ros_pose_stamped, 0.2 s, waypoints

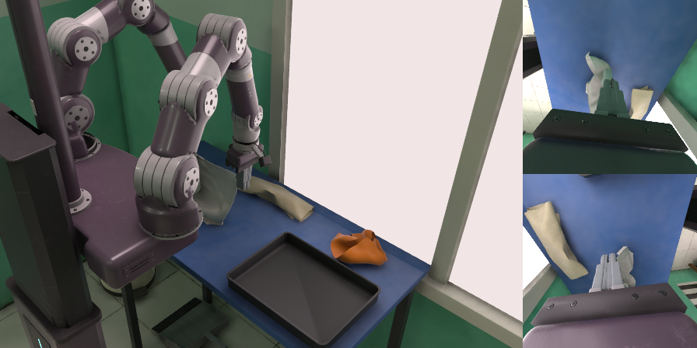R 409 -46 152, -1 7 -100, -100 -1 0, 2. L 409 170 171, 1 -3 -100, 100 1 1, 2. Base. Camera -444 -913 1041, 60 56 -58, 69 -72 1
right_pose: {position: {x: 0.4090, y: -0.0463, z: 0.1521}, orientation: {x: -0.710, y: 0.704, z: 0.026, w: 0.022}}
right_gripper: {position: 0.0018}
left_pose: {position: {x: 0.4090, y: 0.1704, z: 0.1706}, orientation: {x: 0.704, y: 0.710, z: -0.009, w: 0.014}}
left_gripper: {position: 0.0020}
base: {forward: 0.0000, left: 0.0000, turn_left: 0.000}

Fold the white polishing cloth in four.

right_pose: {position: {x: 0.4369, y: -0.0622, z: 0.1282}, orientation: {x: -0.705, y: 0.707, z: 0.017, w: 0.062}}
right_gripper: {position: 0.0055}
left_pose: {position: {x: 0.4373, y: 0.1565, z: 0.1532}, orientation: {x: 0.700, y: 0.714, z: -0.006, w: 0.027}}
left_gripper: {position: 0.0047}
base: {forward: 0.0001, left: -0.0003, turn_left: 0.000}
